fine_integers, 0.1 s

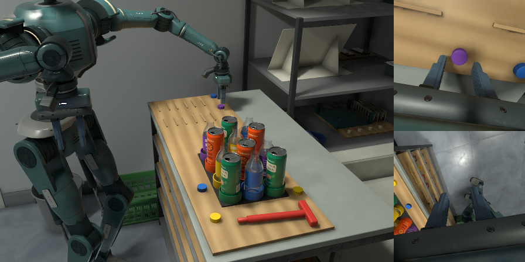R 360 -429 332, 0 0 -100, -85 -53 0, 36. L 451 538 60, 0 0 -100, -53 85 0, 44. Base. Camera 887 -1073 763, -29 84 -46, 95 32 -2
36033,-42859,33243,-27424,15249,-29,3643,45080,53757,5991,8599,-30194,-42,4370,0,0,0

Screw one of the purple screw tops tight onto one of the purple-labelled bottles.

36062,-42848,33231,-27426,15251,-25,3643,45175,53652,3391,8580,-30187,-49,4370,-6,11,4
